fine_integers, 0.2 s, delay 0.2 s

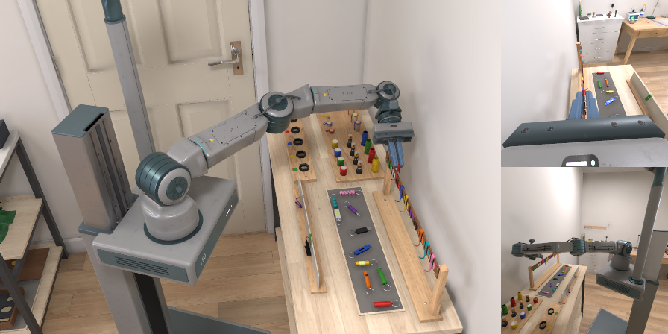R 622 341 234, 31 -82 -47, -93 -37 3, 6. Base. Camera 685 -926 1218, -30 73 -62, 94 32 -7
62212,34102,23447,18988,-12570,11101,605,0,0,0

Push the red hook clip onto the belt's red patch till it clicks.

62808,34411,21579,19006,-12578,11115,631,-3,1,3
